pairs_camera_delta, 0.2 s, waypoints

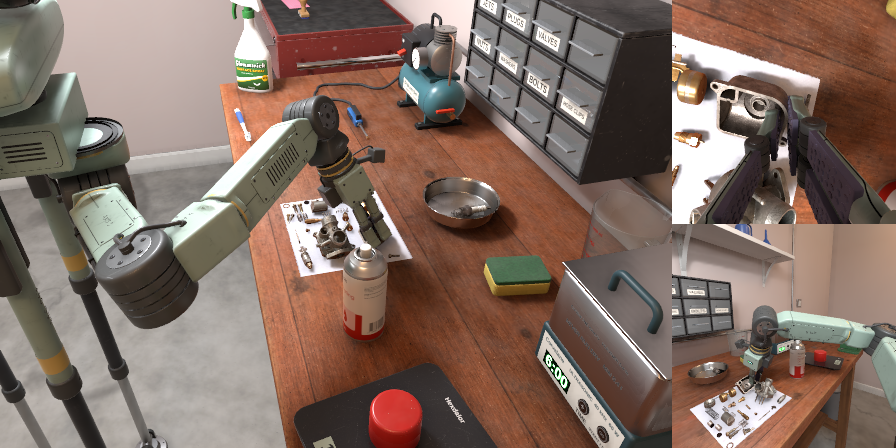R 71 17 1000, 45 74 50, 43 30 -85, 6. Camera 645, -1 -81 -59

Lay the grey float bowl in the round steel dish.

position x=+2 y=-20 z=-13 rotation rx=+0.2 ry=-0.1 rz=+0.1 grip=-6
